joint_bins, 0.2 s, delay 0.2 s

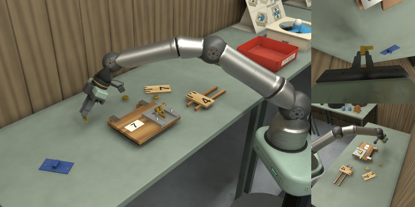R joints 22 52 10 54 14 45 141, 812 -175 910, 56 14 -82, -24 97 0, 13. Torso joints 394. Base. Camera 763 920 1641, -17 -82 -55, -98 21 0

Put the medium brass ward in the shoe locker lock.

150 106 146 166 133 122 104 0 128 128 128 128
